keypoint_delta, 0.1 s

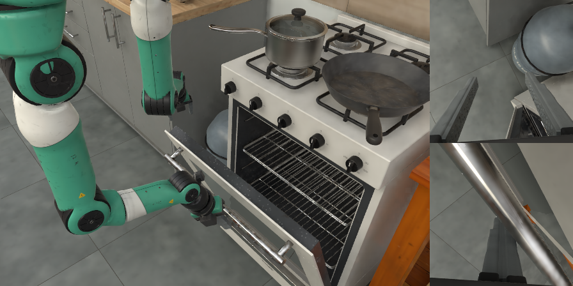R 33 862 673, 43 87 24, 90 -42 -8, 0. L -130 860 1198, 1 89 46, 94 -17 29, 69. Base. Camera 1485, 0 64 77, 100 0 0

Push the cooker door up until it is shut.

R555472543499497513507493512 L504499503508499505489502497 B500500500
